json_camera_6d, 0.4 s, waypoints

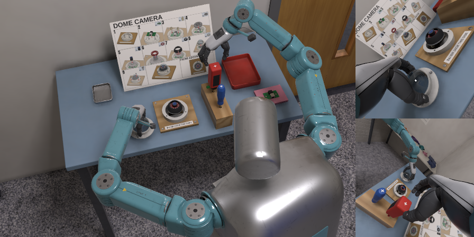R 140 -221 1673, 3 59 81, -96 24 -13, 56, tips 15 11 124, 23 82 126, 7 82 125. L -148 26 1781, 3 59 81, -5 81 -59, 68, tips 17 -5 125, 23 -88 126, 5 -88 125. Base. Camera 1487, -4 -59 -81
{"right": {"position": [0.140, -0.221, 1.673], "rotation": [0.273, 0.774, -0.572, -0.961, 0.240, -0.134], "gripper": 0.056, "thumb": [0.015, 0.011, 0.124], "index": [0.023, 0.082, 0.126], "middle": [0.007, 0.082, 0.125]}, "left": {"position": [-0.148, 0.026, 1.781], "rotation": [0.998, 0.018, -0.052, -0.045, 0.806, -0.590], "gripper": 0.068, "thumb": [0.017, -0.005, 0.125], "index": [0.023, -0.088, 0.126], "middle": [0.005, -0.088, 0.125]}, "base": [0.000, 0.000, 0.000]}

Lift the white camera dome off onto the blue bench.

{"right": {"position": [0.140, -0.221, 1.673], "rotation": [0.277, 0.770, -0.575, -0.960, 0.249, -0.128], "gripper": 0.057, "thumb": [0.015, 0.010, 0.124], "index": [0.023, 0.082, 0.126], "middle": [0.007, 0.082, 0.125]}, "left": {"position": [-0.148, 0.033, 1.790], "rotation": [0.998, 0.017, -0.054, -0.046, 0.807, -0.588], "gripper": 0.053, "thumb": [0.018, -0.029, 0.122], "index": [0.023, -0.076, 0.125], "middle": [0.006, -0.075, 0.123]}, "base": [0.000, 0.000, -0.001]}
